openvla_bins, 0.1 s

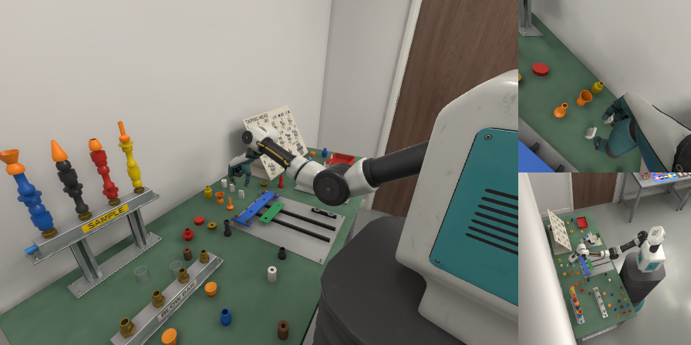R -76 40 917, 2 89 45, -93 -15 33, 20, tips 15 22 124, 15 71 125, 6 44 74, -10 40 66, -22 39 59. Base. Camera 510, -1 -90 -44

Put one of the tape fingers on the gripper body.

128 136 132 128 128 128 55 128 128 128 128 128 128 128 128 128 128 128 128 128 128 128 128 128 128
